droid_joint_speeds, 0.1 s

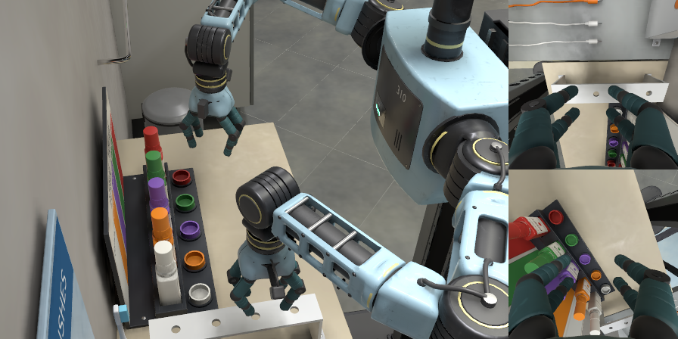R joints 107 45 -102 112 100 -85 -86, 431 -143 1023, 1 0 -100, -88 48 -1, 59, tips 19 -38 131, 19 37 131, -19 38 131, -19 -38 131. L joints 94 68 -91 125 -88 91 57, 393 243 1001, 1 0 -100, 100 0 1, 40, tips 19 28 131, 19 -28 131, -19 -28 131, -19 28 131. Torso joints 716. Base. Camera 510 823 1789, -13 -74 -66, -99 17 0

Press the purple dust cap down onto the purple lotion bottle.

[-0.01, 0.05, 0.01, 0.07, -0.01, 0.00, 0.03, 0.47, 0.000, 0.000, 0.000, 0.000, 0.000, 0.000, 0.000, 0.000, 0.000, 0.000, 0.000, 0.000, 0.00, 0.00, 0.00, 0.00, 0.00, 0.00, 0.00, 0.64, 0.000, 0.000, 0.000, 0.000, 0.000, 0.000, 0.000, 0.000, 0.000, 0.000, 0.000, 0.000, 0.000, 0.000, 0.000, 0.00]
